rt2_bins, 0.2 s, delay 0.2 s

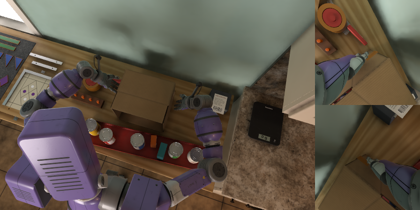R 544 -163 197, 5 96 -27, 14 -28 -95, 29, tips 55 104 75, 27 144 97, 4 152 104, -18 145 98. L 547 88 196, 3 -96 -28, -15 -28 95, 29, tips 56 -104 75, 27 -143 97, 4 -152 103, -18 -145 98. Base. Camera 130 -215 1219, 33 9 -94, 28 -96 1

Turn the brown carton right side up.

0 114 128 121 128 82 128 176 128 128 128 128 128 128 128 128 128 128 128 128 113 128 121 129 82 129 178 128 128 128 128 128 128 128 128 128 128 128 128 128 128 128
